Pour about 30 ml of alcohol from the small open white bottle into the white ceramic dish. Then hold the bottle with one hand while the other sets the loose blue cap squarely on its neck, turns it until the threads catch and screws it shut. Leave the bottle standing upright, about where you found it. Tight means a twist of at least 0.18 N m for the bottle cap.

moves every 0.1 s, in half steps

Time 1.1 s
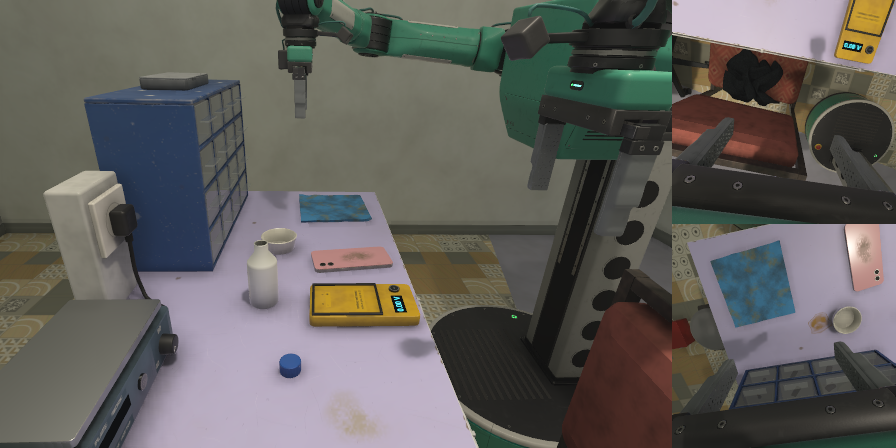C524 R481532466501600499503499400110e525489549 L558533342499600500497500600110e643507316

R502498502500500500460 L502498502500500500460
R502500500498494502460 L496502502500498500460
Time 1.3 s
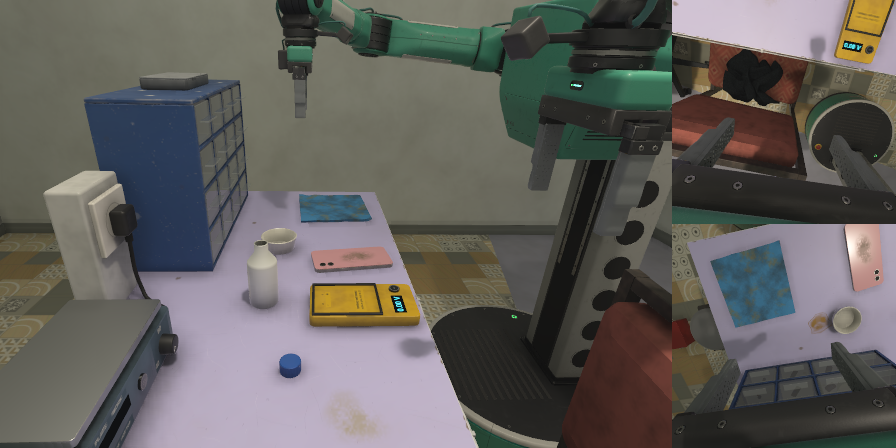C524 R481532466501600499503499400093e525489549 L558533342499600500497500600097e643507316

R502502494496488504464 L486508503500494500460
R501508486493474508500 L468520504500486500464
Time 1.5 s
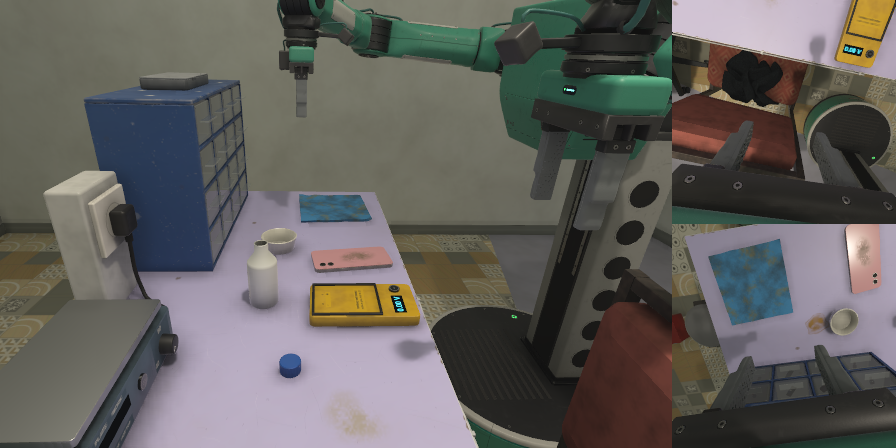C524 R481532465499600497509497400068e525489549 L556534342499600500494500600058e642506316

R502516476491456513500 L446532504500478500500e454482494
R501522466490442519500 L425542504500470500500e434470495
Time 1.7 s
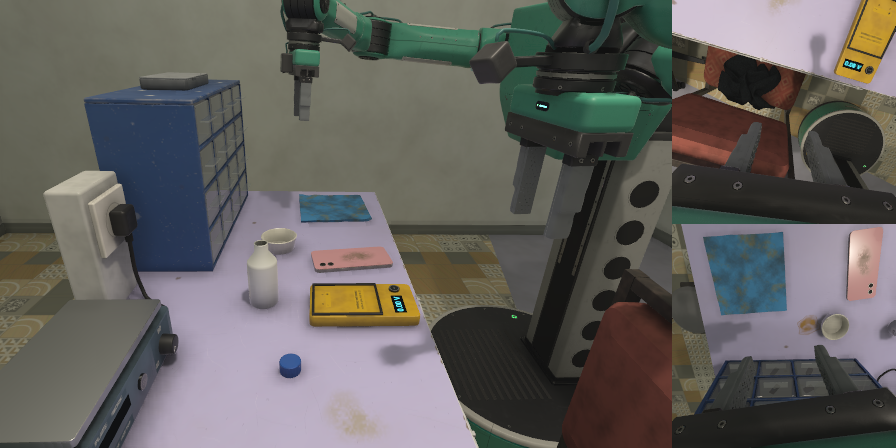C524 R481534462494600493527495404068e525491549 L549539343500600500485500599050e638504315

R501526460488432523500 L413550503498466500500e422454496
R501524456488426525500e502514502 L408556503498462500500e416436500
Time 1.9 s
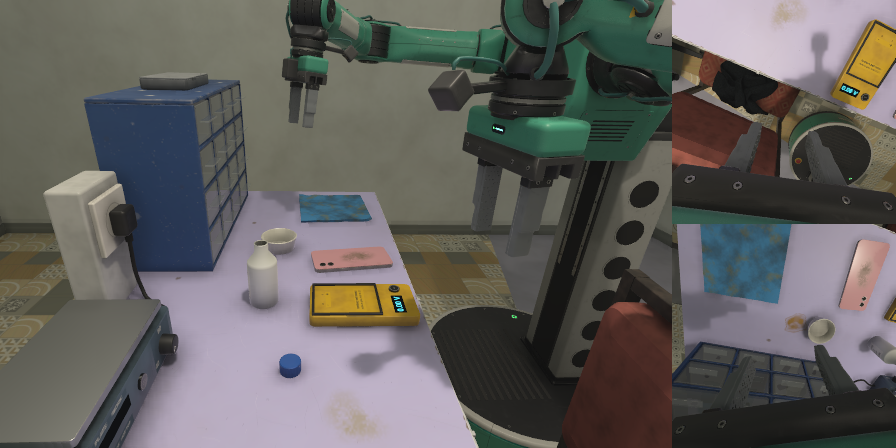C524 R481537458488598487551495414068e525493550 L540544343501600500472500596050e630500315

R503526456490426529500 L405556505500462502500
R503526456493426534500 L404554503500462502500e403420515
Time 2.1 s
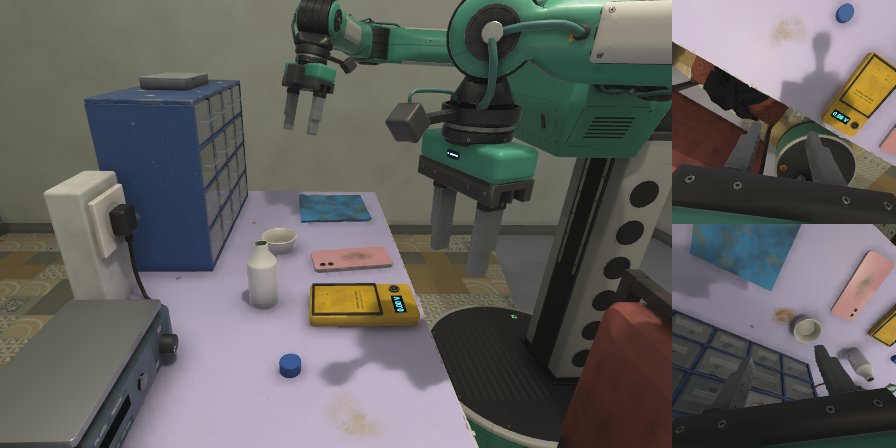C524 R481540453482596480572499431068e525494551 L530550344501600500459500591050e621493315

R503526456495428536500 L406558503500462502500e390408528
R501522456499430538500 L402552498498460502500e383408539
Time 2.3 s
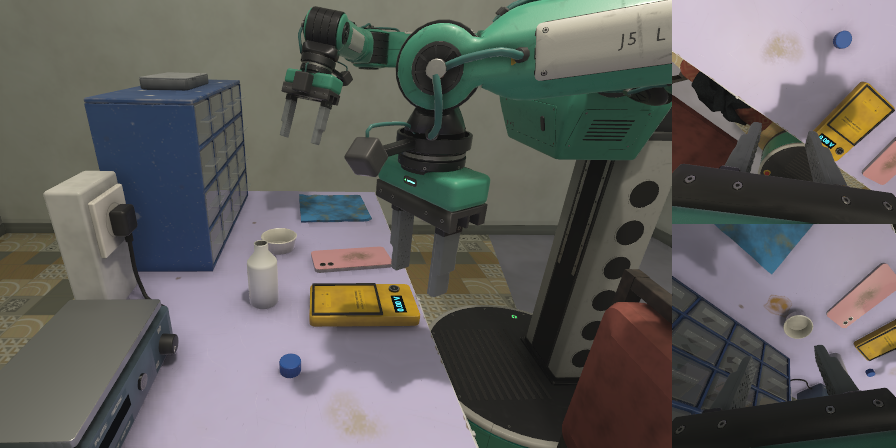C524 R481543448475593473587509451068e525498551 L519557344501600500447500585050e610484317

R501522456501430540500 L404554501498460502500e376428549
R503524456503430542500 L404554503498462502500e373448558
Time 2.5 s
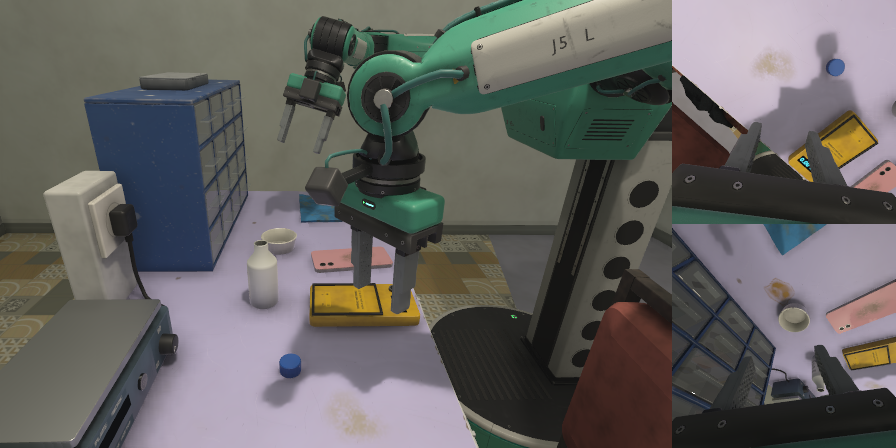C524 R481545443469589467594523475068e525499551 L509563344501600500436501577050e598476322

R503524456505432544500 L404554503500464502500e370462568
R503524456506436547500 L409550503500470504500e382484567
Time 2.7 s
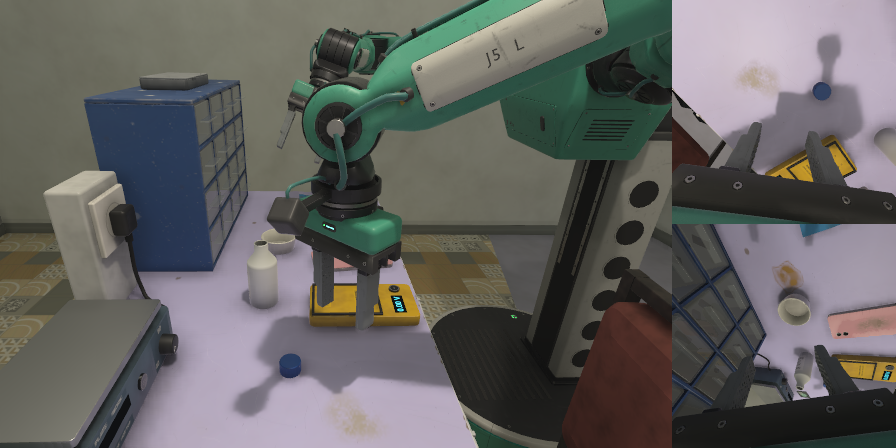C524 R481548438464584461592539498068e525501551 L499568344501600500427501568050e585472329

R501522456508438549500 L419546504500478504500e397498564
R503522456512440551500 L438534503500486502500e420510552
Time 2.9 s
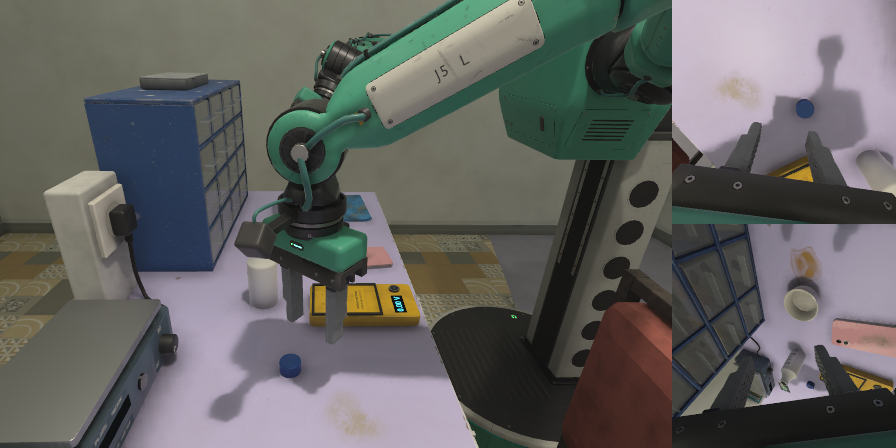C524 R481551434459579455582554519068e525502550 L491573344501600500422500563050e574471335

R503522456514442555500 L458520503
R505522456516444557500 L480510502
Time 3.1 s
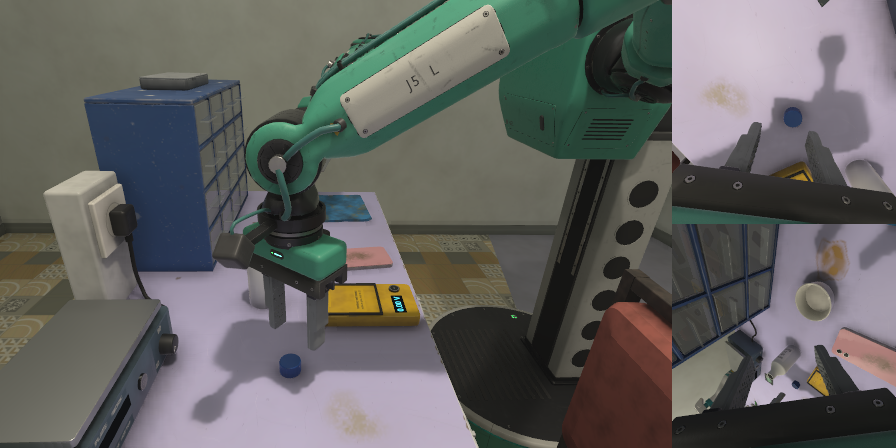C524 R481553429453573450564567538068e525503548 L487575344501600500421500562050e569472339

R505522458516448557500 L494502502
R503520458517450560500
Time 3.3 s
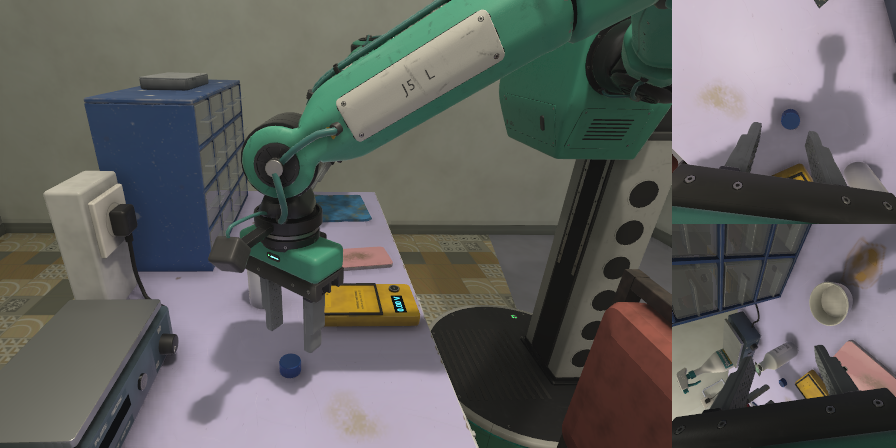C524 R482556424448565445540575552068e525503547 L487576344500600501421500562050e568473340

R503520458519454562500
R503520458521456564500
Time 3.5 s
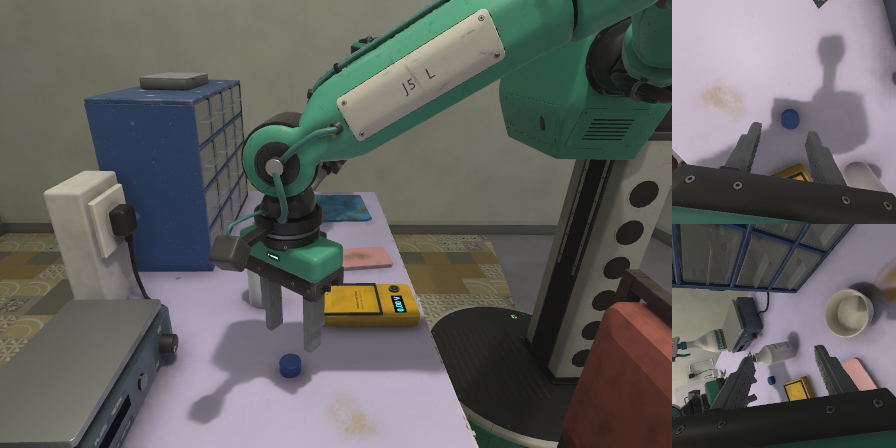C524 R482558420444558440513577562068e525504544 L487576344500600501421500562050e568473339

R503522458523458564500 L502498502
R503520458525462566500
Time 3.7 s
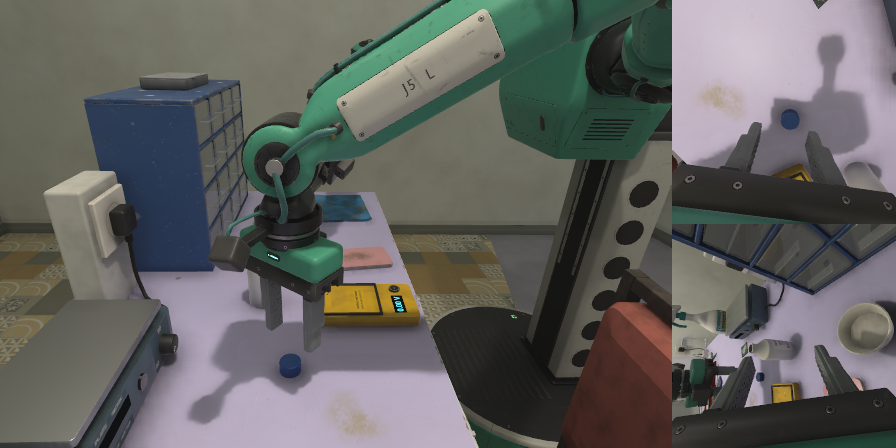C524 R482561415441550437485571569068e525506540 L487576344500600501421500562050e568473339

R503518458527466568500e503520458
R505518458527470568500e504520450
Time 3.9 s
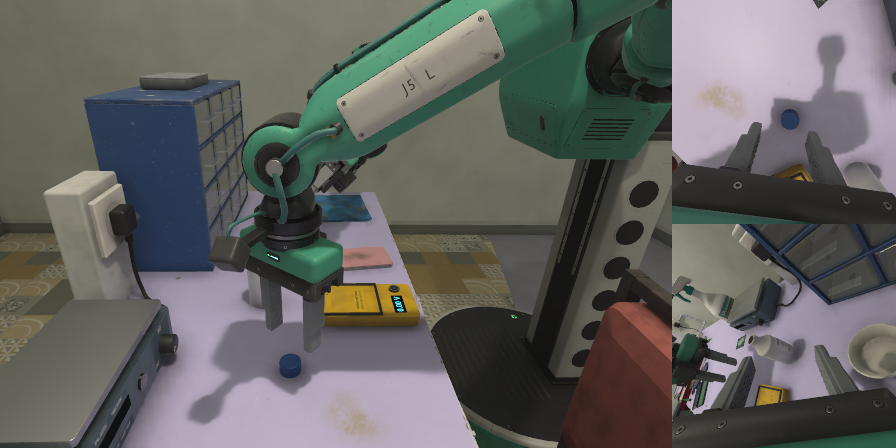C524 R482563411438541434461557572068e525508536 L487576344500600501421500562050e568473339

R505520460527472570500
R505522458527476568500
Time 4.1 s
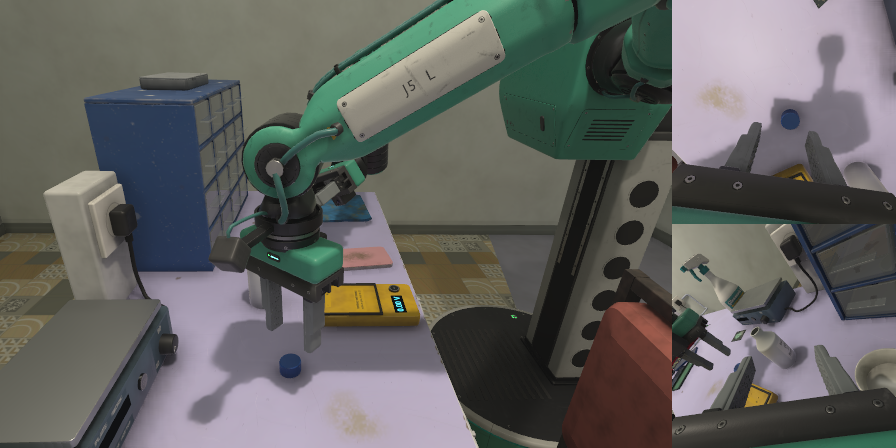C524 R483566406435532431442537572068e526510531 L487576344500600501421500562050e568473339

R505522456527480564500
R506524452522486554500
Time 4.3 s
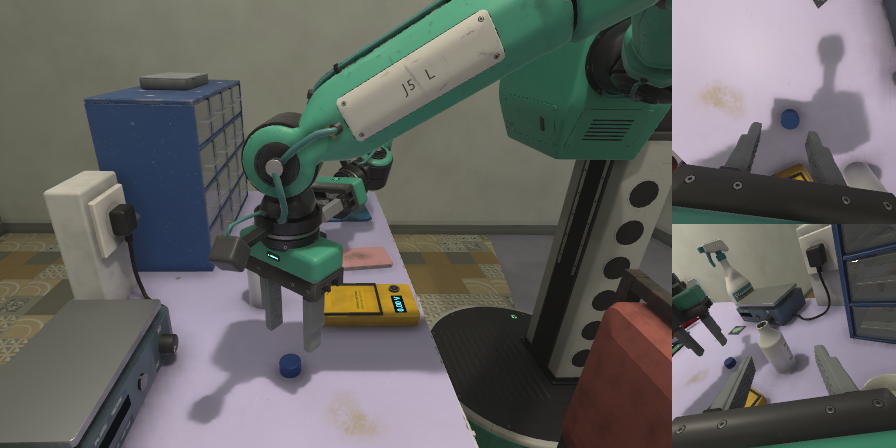C524 R483568401434524429431516570068e527513526 L487576344500600500421500562050e568473339

R506528452517490541500
R507524460510494527500
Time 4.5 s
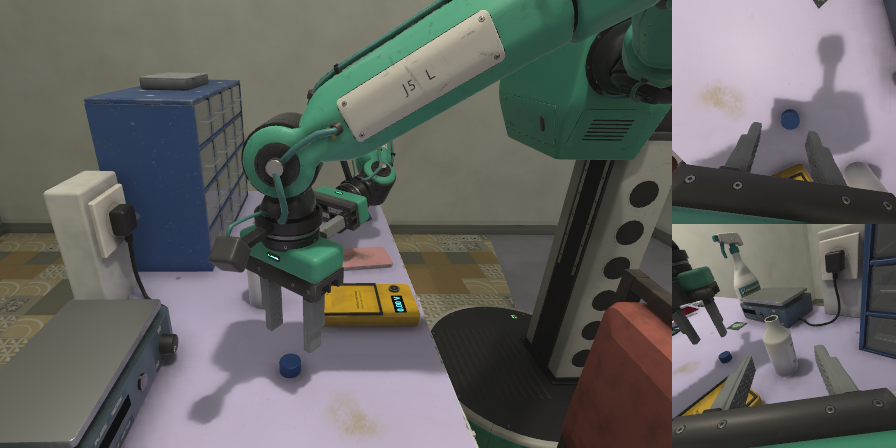C524 R483571396433519428427503569068e528516519 L487576344500600501421500562050e568473339

R506516470
R503508484
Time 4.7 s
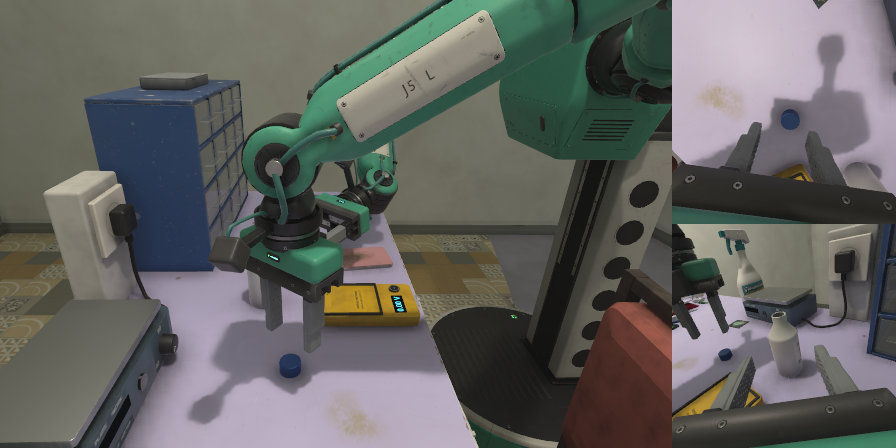C524 R484573393433518428427500568068e530518516 L487576344500600501421500562050e568473339

R502502494500500500500
hold
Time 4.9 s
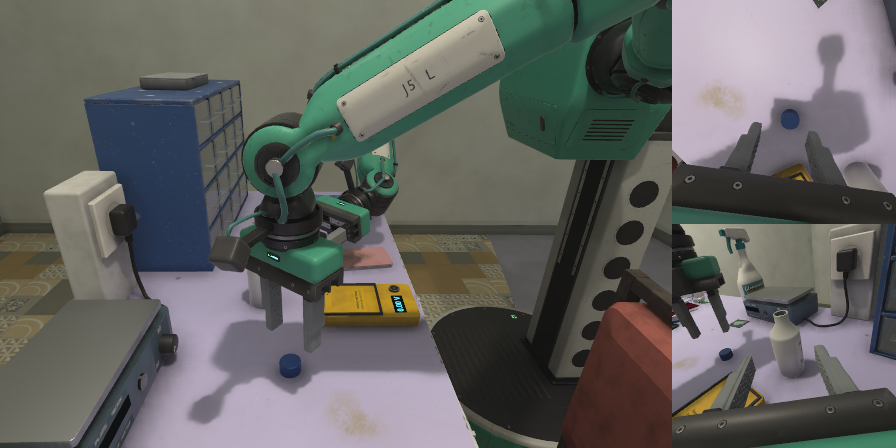C524 R484573393433518428427500568068e530519515 L487576344500600501421500562050e568473340

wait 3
R504496504 L504496504
L504494504
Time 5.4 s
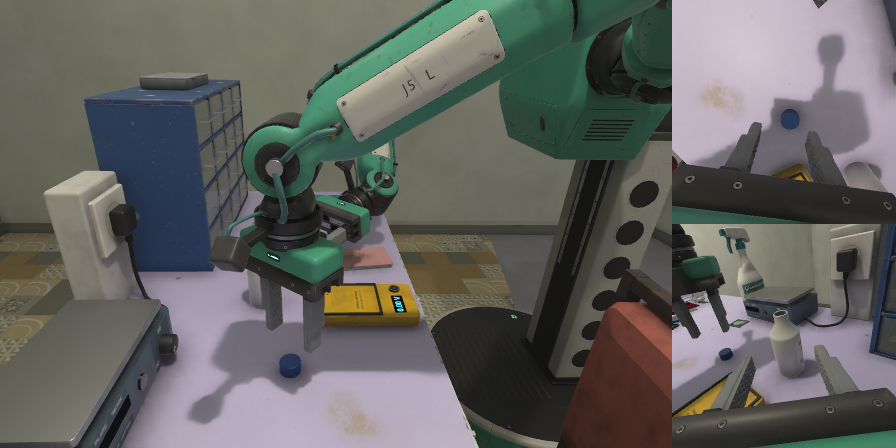C524 R484573393433518428427500568068e530519515 L487576344500600501421500562050e568473340

hold
hold
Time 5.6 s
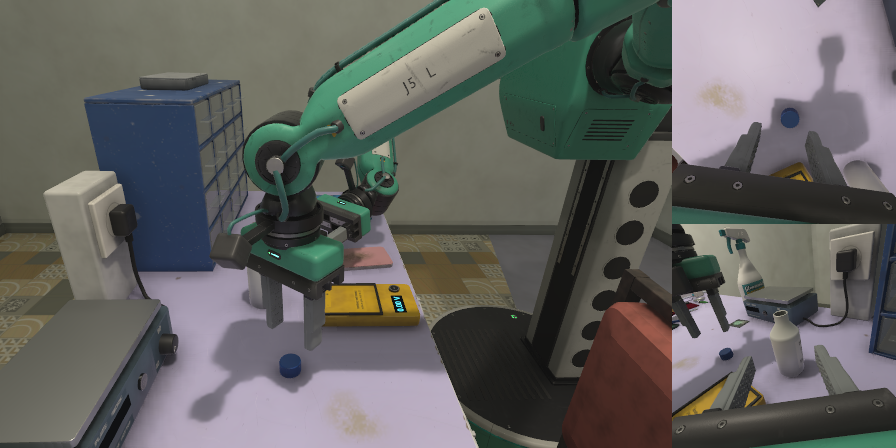C524 R484573393433518428427500568068e530519515 L487575345500600500421500562050e568473339

hold
R502502502 L502502502
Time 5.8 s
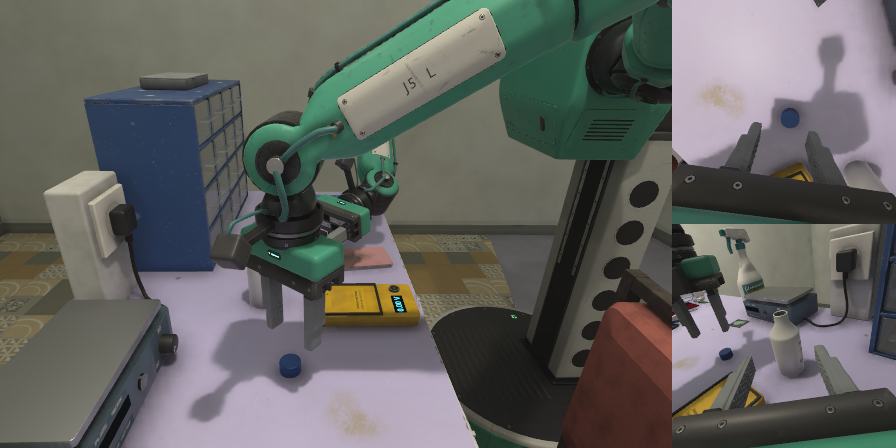C524 R484573393433518428427500568068e530519515 L487576345500600501421500562050e568473339

R502514502e500514494 L502514502e494520504
R502526502e500526494 L502524502e496532504
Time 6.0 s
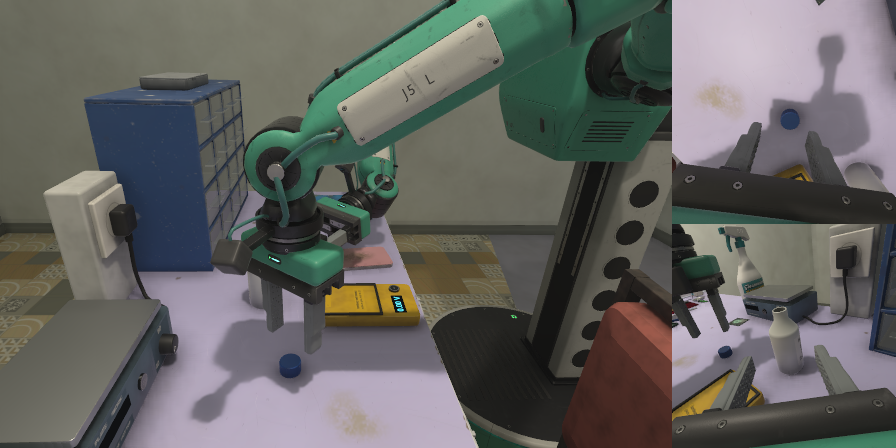C524 R484576393433518428427500568068e530520515 L487578345500600501421500562050e568474340

R502526502e500532496 L502526500e496536502
R502514502e500522498 L502514502e496522502
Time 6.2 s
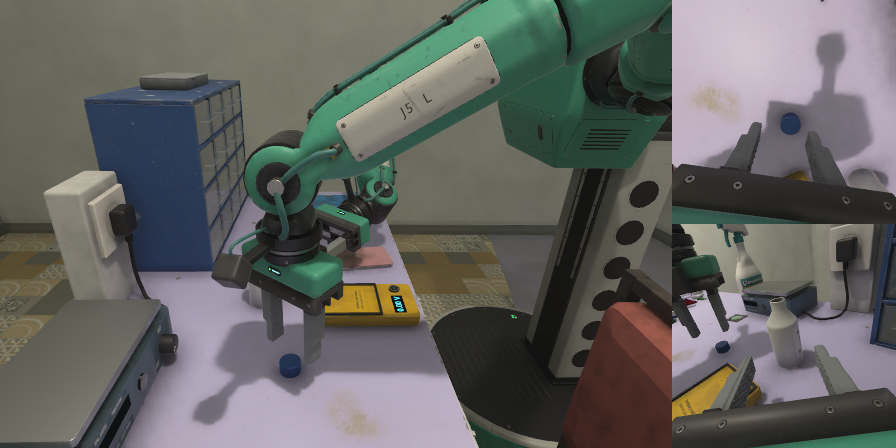C524 R484578393433518428427500568068e530523515 L487581344500600501421500562050e568477340

Le496510504
hold
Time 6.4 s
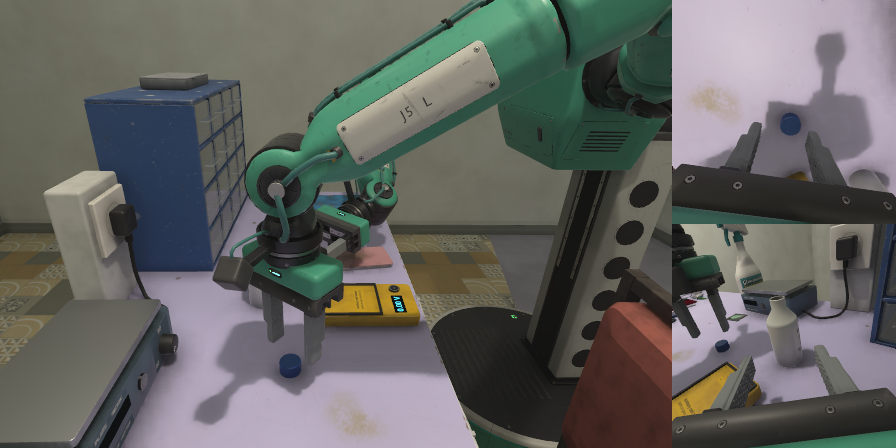C524 R484579393433518428427500568068e530524515 L487581345500600501421500562050e568478340

hold
L502498500
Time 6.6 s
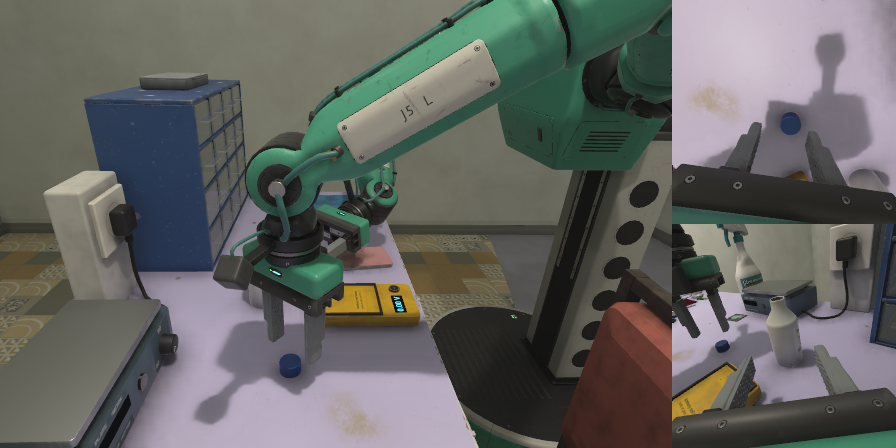C524 R484579393433518428427500568068e530524515 L487581345500600501421500562050e568478340

hold
R498496498 L500502504
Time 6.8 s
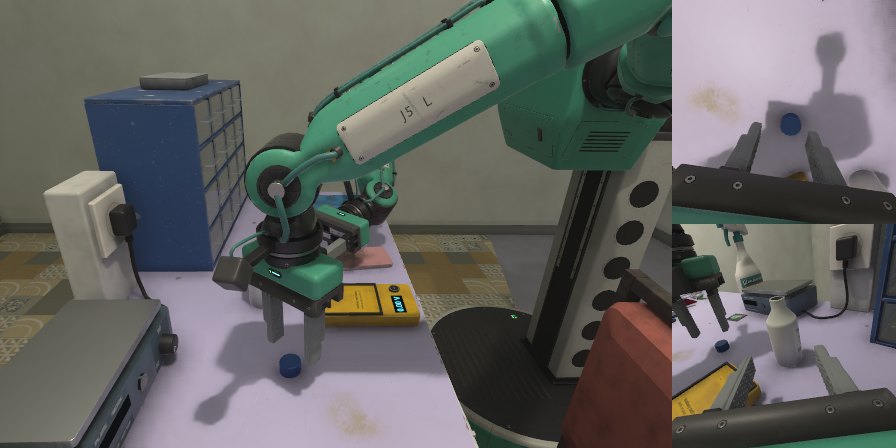C524 R484579393433518428427500568068e530524515 L487581345500600501421500562050e568478340

R491492491 L498510506
R479490480 L495520510e477510516
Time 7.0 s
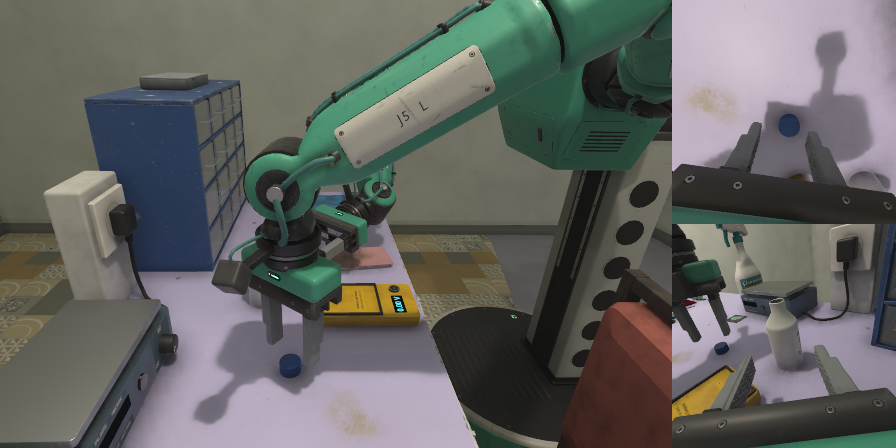C524 R482578392433518428427500568068e530524514 L486583345500600501421500562050e567479340

R468490467 L495526510e466500529
R461496459 L497528510e463492537
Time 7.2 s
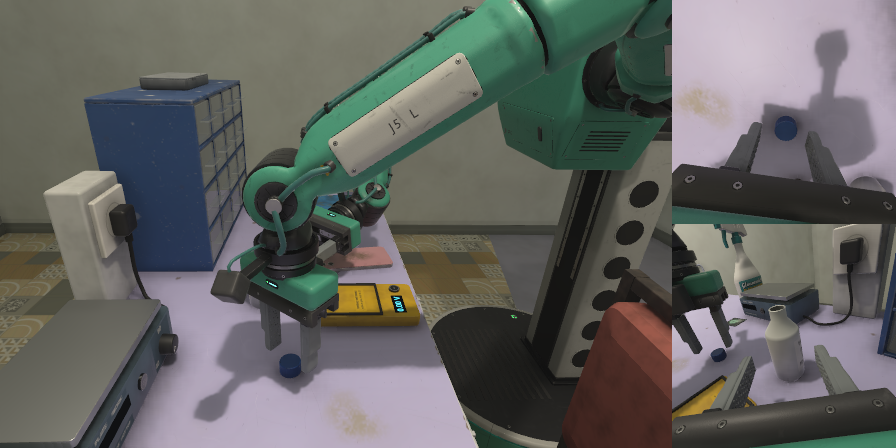C524 R479577388433518428427500568068e531524510 L486586346501600501421500562050e564478343

R459500457 L500526504e463492539
R463504459e530540450 L500518502498500502500e472496530
